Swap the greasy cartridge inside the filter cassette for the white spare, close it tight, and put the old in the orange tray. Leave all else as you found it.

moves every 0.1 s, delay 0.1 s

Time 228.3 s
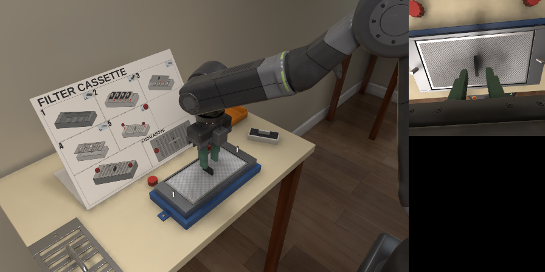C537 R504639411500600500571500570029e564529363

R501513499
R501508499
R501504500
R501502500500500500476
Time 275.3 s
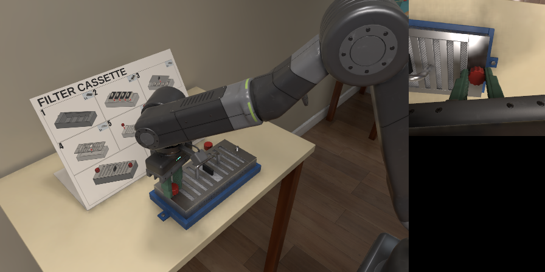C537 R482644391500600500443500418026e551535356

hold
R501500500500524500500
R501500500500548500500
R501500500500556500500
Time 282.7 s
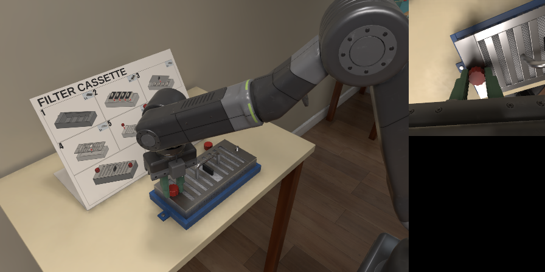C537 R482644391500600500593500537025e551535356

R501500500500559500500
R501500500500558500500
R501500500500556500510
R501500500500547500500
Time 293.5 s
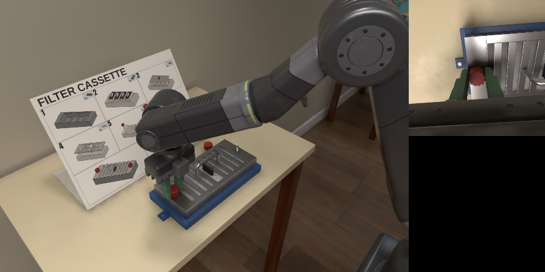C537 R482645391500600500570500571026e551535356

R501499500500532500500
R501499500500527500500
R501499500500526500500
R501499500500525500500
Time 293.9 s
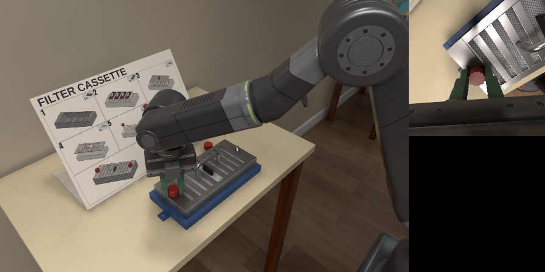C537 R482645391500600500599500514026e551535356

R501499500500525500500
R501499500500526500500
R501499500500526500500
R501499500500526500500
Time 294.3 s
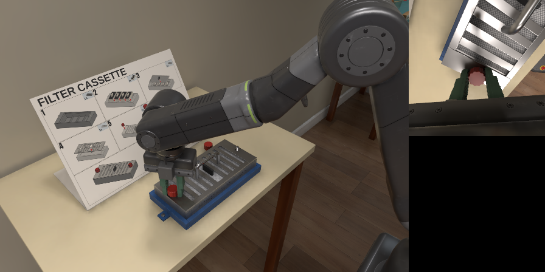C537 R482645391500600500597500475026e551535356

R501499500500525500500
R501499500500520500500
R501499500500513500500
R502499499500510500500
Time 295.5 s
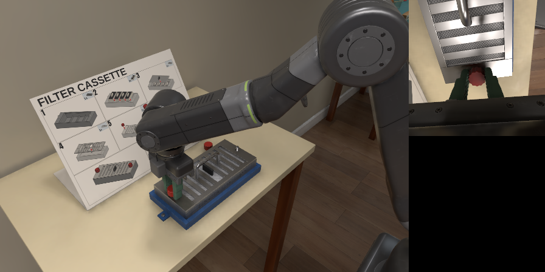C537 R482645391500600500565500424026e551535356

R501499500500510500500
R501499500500497500500
hold
hold
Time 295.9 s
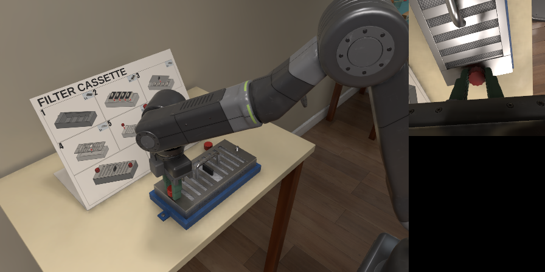C537 R482645391500600500560500420025e551535356

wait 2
R501499500500499500517
R501497500
R501488500500499501500
R502476502500497501500
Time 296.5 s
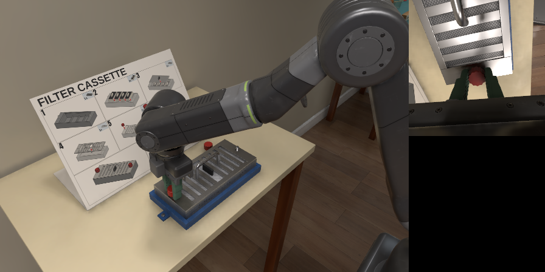C537 R482644391500600500562500421034e551535356

R507469512500489500500
R511469526500479500500
R516478541500468500500
R520488551500459500500
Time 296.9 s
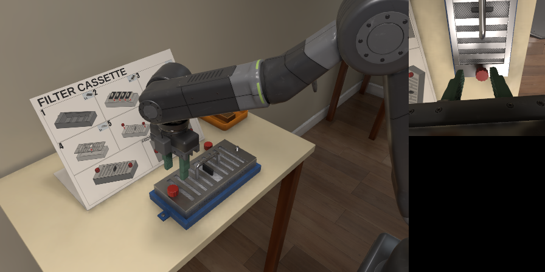C537 R485632399499600500578501438042e557532357

R522497555500455499500
R522504555500454499500
R522512553500456500500
R522519552500457500500
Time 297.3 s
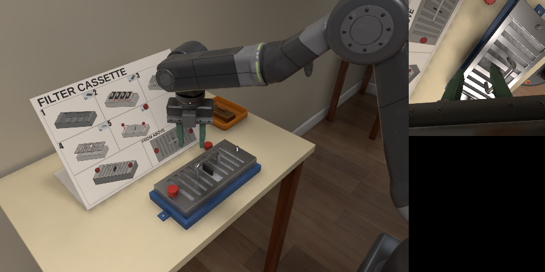C537 R494632423500600499600500501042e558533368

R520521551501458500500
R519521547501460500500
R515518537501468500500
R511516526501478500500
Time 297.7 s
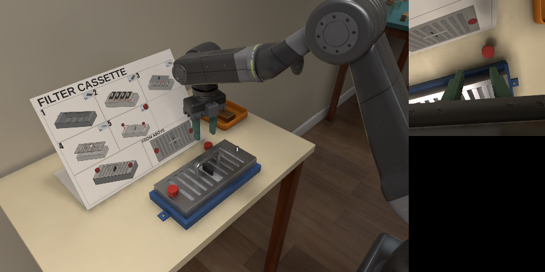C537 R501640443500600499584500554042e557540381

R506512514500488500500
R503508504500495500500
R501504500
hold
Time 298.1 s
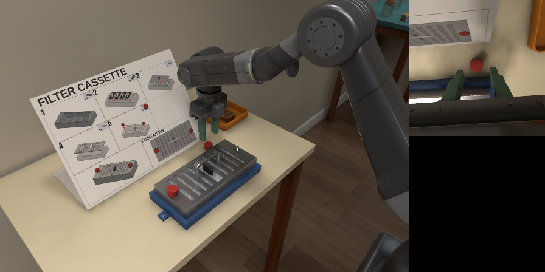C537 R504646450500600499570501571042e556544387

hold
hold
R500509499500500500496
R501518499
R501521499
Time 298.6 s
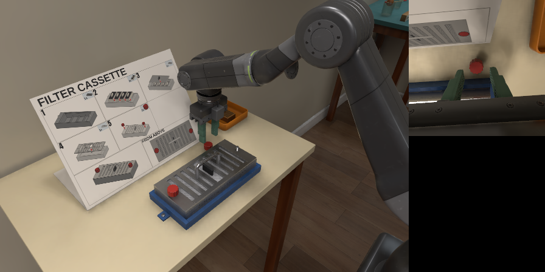C537 R504650450500600499570500571042e555544387

R501517499
R500513499
R500508499
R501504499
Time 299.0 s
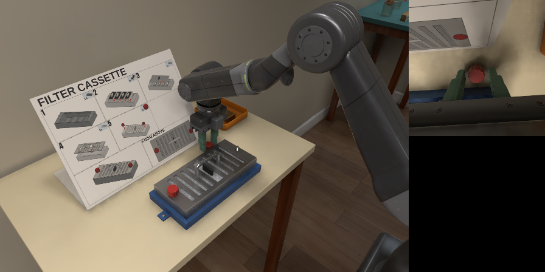C537 R504656450500600499570500571038e553547389

R501502499500500500477
hold
hold
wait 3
R501488500
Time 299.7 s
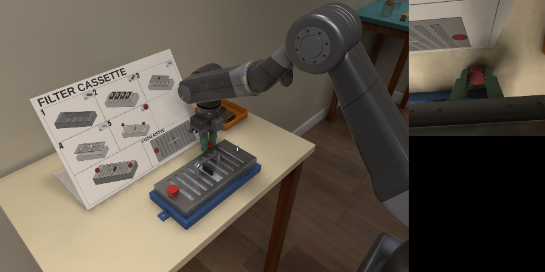C537 R504658450500600499570500571025e552548389

R501475499500498500500
R504467496500486500500
R508467493500471500500
R511472491500460500500
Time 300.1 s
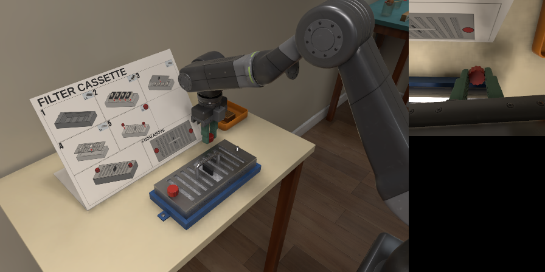C537 R505649449500600499563500577025e555544387

R513480490500453500500
R513485490500450500500
R513488489500449500500
R513488489500449500500
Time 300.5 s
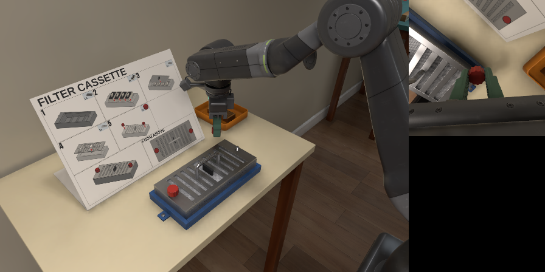C537 R511639445500600500490500600025e561537382

R513488489500449500500
R513489489500449500500
R513489489500449500500
R513489489500449500500
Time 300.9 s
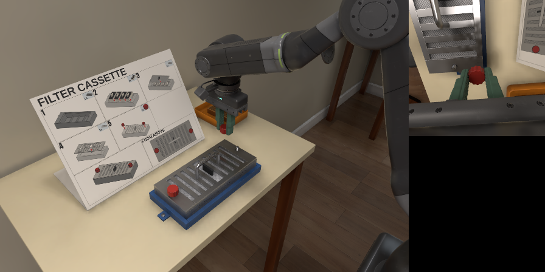C537 R516634440500600500423500563025e567532377

R513488489500449500500
R513488489500450500500
R512490489500452500500
R510493491500458500500
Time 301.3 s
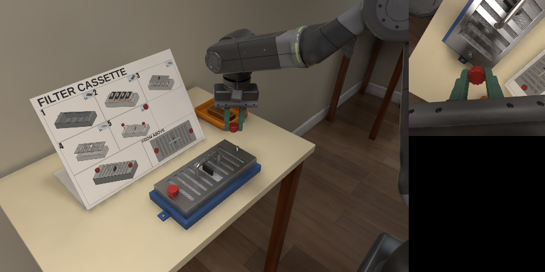C537 R521630436500600500400500500025e573528372

R509497493500466500500
R506502495500479500500
R503505498500490500500
R501504499
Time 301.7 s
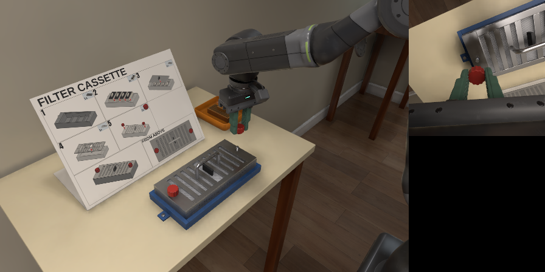C537 R525629433500600500413500450025e576525370

hold
R501500499500500500500
hold
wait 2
R501508499
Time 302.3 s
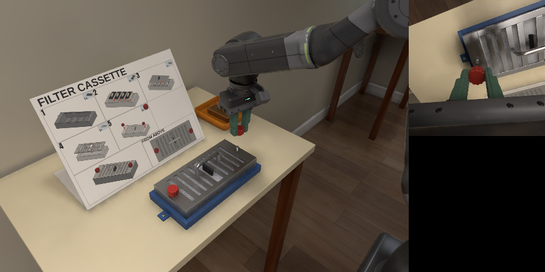C537 R525630433500600500414500448025e575526370

R501518499
R500522499
R500520499
R501515499
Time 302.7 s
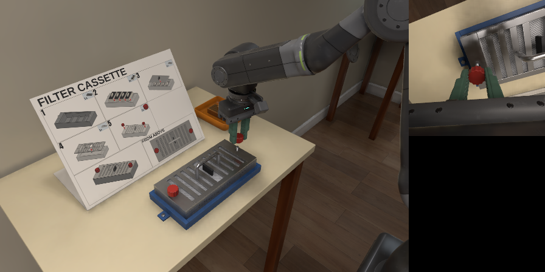C537 R525638433500600500414500449025e573527372

R501512499
R501509500
R501507500
R501503499
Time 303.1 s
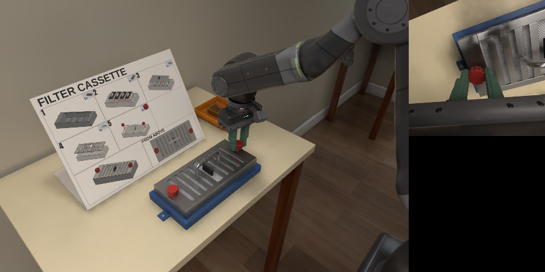C537 R525643433500600500414500449025e571529374

hold
hold
R501501499500524500500
R501501499500548500500
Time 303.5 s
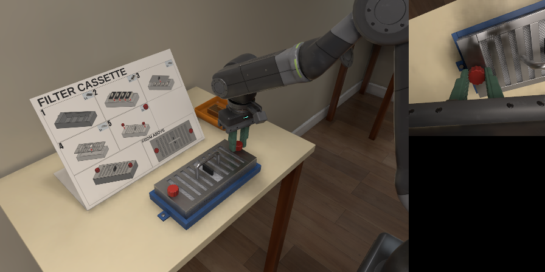C537 R525644433500600500412500453025e570529374

R501501499500556500500
R501501499500558500500
R501501499500559500500
R501501499500559500500
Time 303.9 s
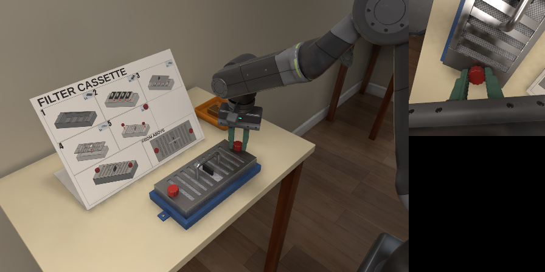C537 R525644433500600500407500536025e570529374

R501501499500559500500
R501501499500559500500
R501501499500559500500
R501501499500559500500
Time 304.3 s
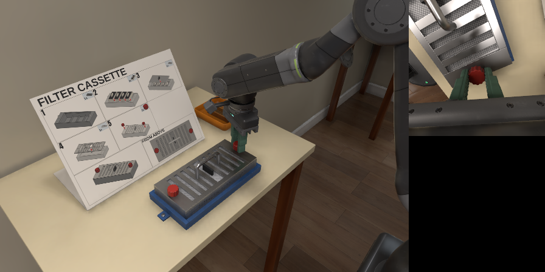C537 R525644433500600500470500595025e570529374

R501501500500559500500
R501501500500559500500
R501501500500559500500
R501501500500559500500
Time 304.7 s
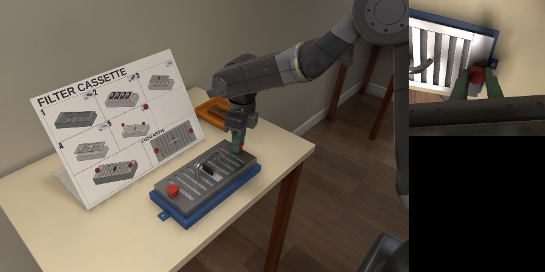C537 R525644433500600500556500583025e570529374

R501501500500559500500
R501501500500559500500
R501501500500559500500
R501501500500559500500
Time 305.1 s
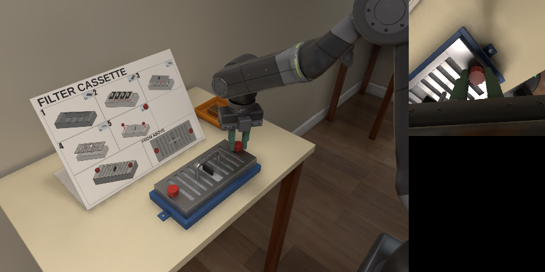C537 R525644433500600500598500519025e570529374

R501501500500559500500
R501501500500559500500
R501501500500559500500
R501501500500557500510
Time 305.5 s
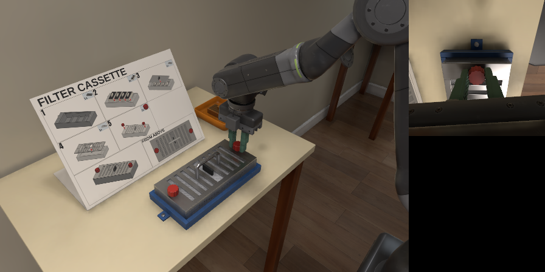C537 R525644433499600500568500427025e570529374

R501501500500548500500
R502501500500532500500
R501499500500496500500
R501497499500462500500
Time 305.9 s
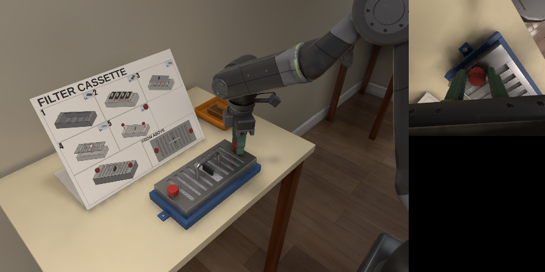C537 R525644433500600500517500401035e570529374

R501498499500446500500
R501499499500442500500
R500499499500441500500
R500499499500441500500
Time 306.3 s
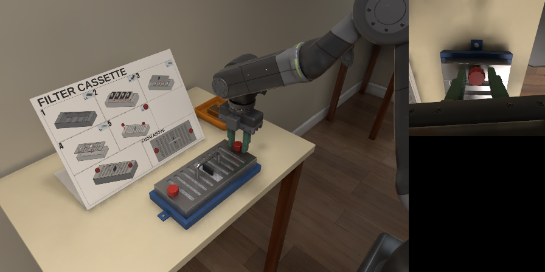C537 R525644433500600500584500446035e570529374

R501500500500442500500
R501500500500442500500
R501499499500442500500
R501499499500442500500
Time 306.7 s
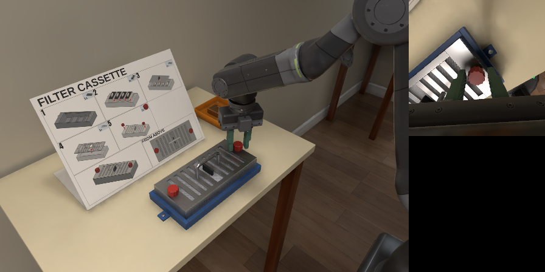C537 R525644433500600500595500532035e570529374

R501499499500442500500
R500500500500441500500
R500500500500441500500
R501499499500442500500
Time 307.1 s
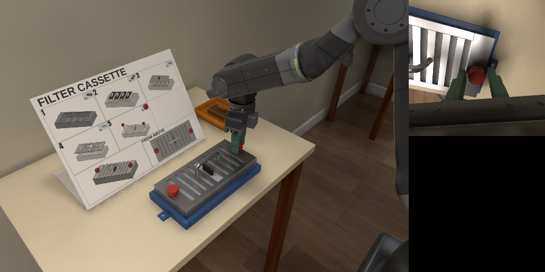C537 R525644433500600500533500594035e570529374

R501499499500442500500
R501499499500442500500
R501500500500442500500
R501499500500441500500
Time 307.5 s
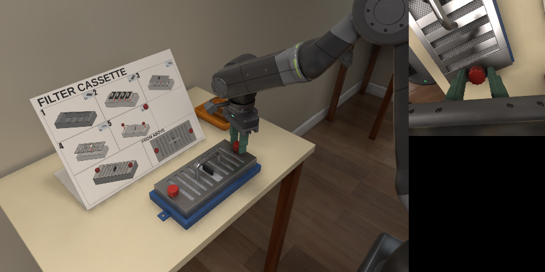C537 R525644433500600500448501585035e570529374

R500499500500441500500
R500499499500442501500
R501500499500442501500
R501499499501444500480
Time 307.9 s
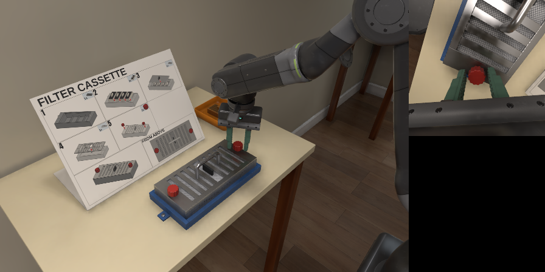C537 R525644433500600500401500512035e570529374

R501499500501453500500
R501499500500464500500
R501500500500480500500
R500500499
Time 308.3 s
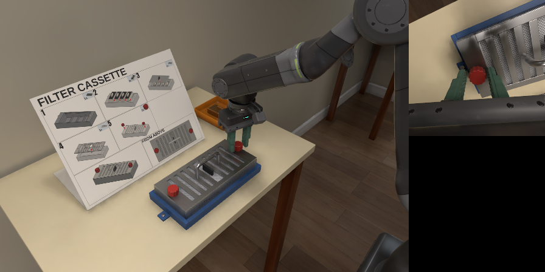C537 R525644433500600500414500450027e570529374

hold
hold
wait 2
R501500499500524500500
R501500499500548500500
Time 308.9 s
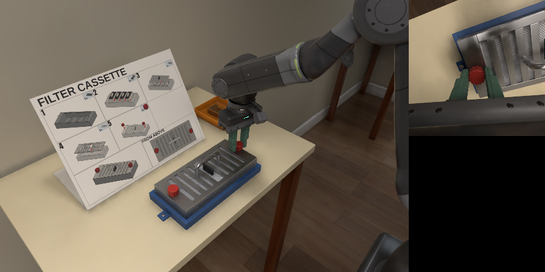C537 R525644433500600500414500448026e570529374

R501500499500556500500
R501500499500558500500
R501500499500559500500
R500500499500558500500
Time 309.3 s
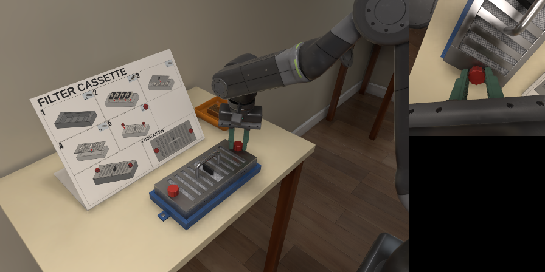C537 R525644433500600500403500526026e570529374

R500500499500558500500
R500500499500559500500
R500500499500559500500
R500500499500558500500
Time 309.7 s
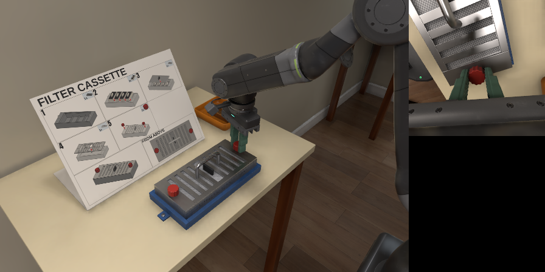C537 R525644433500600500460500592026e570529374

R500500499500558500500
R500500499500558500500
R500500499500558500500
R500500499500559500500
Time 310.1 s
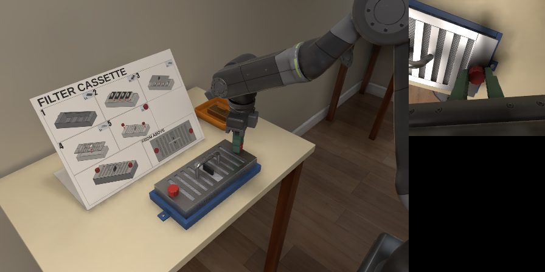C537 R525644433500600500547500589026e570529374

R500500499500559500500
R500500499500558500500
R500500499500558500500
R500500499500559500500
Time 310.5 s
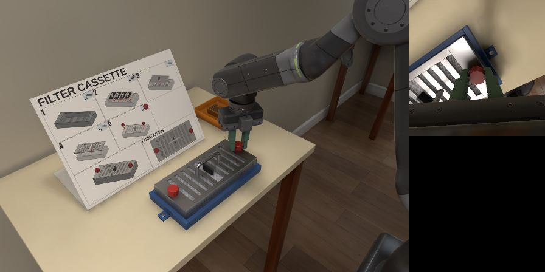C537 R525644433500600499596500529026e570529374

R500500499500559500500
R500500499500558500500
R500500499500558500500
R501500499500557500510
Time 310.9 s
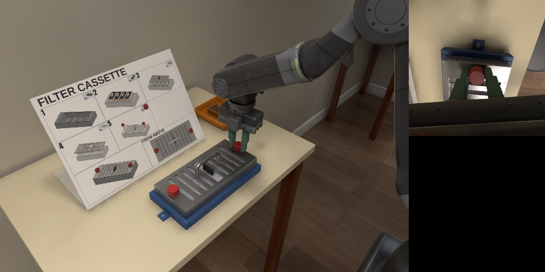C537 R525644433499600500576500435026e570529374

R501500499500547500509
R501500499500531500500
R500500499500496500500
R500500499500461500500
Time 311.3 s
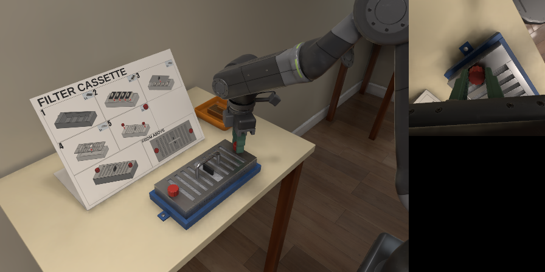C537 R525644433500600500516500401032e570529374

R501499500500445500500
R501499500500442500500
R501499499500442500500
R501499499500442500500
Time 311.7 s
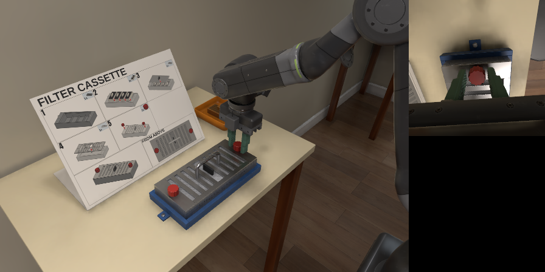C537 R525644433500600500578500437035e570529374

R501499500500442500500
R501500500500441500500
R500500499500441500500
R500499499500442500500
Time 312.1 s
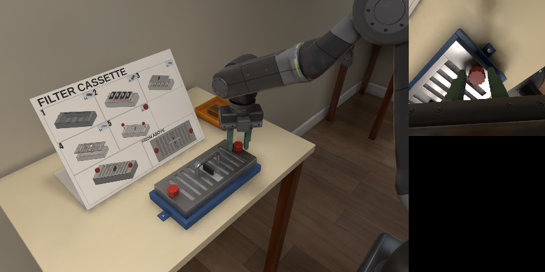C537 R525644433500600500599500510035e570529374

R501499499500442500500
R501499500500442500500
R501499500500442500500
R501500499500441500500
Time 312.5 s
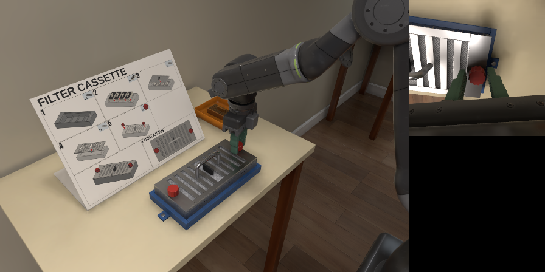C537 R525644433500600499544501590035e570529374

R501500499500441500500
R501499499501442500500
R500499500501442500500
R500499500500442500500
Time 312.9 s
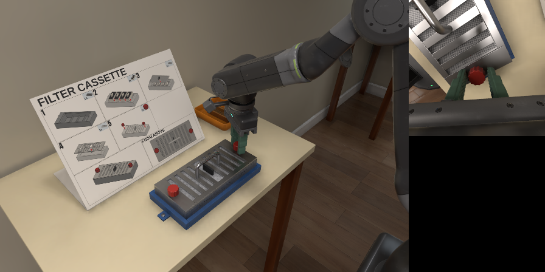C537 R525644433501600500457500590035e570529374

R501500500500442500500
R501500499500441500500
R501499499500441500500
R501499499500444500480
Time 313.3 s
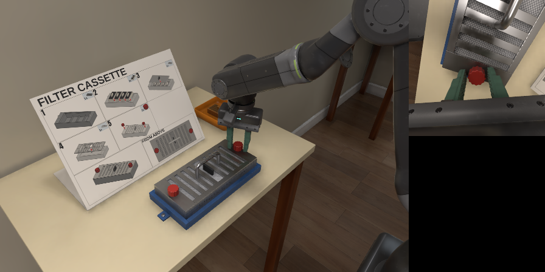C537 R525644433501600500403500523035e570529374

R501499500500453500500
R500499500500465500500
R500499499500481500500
R501500499
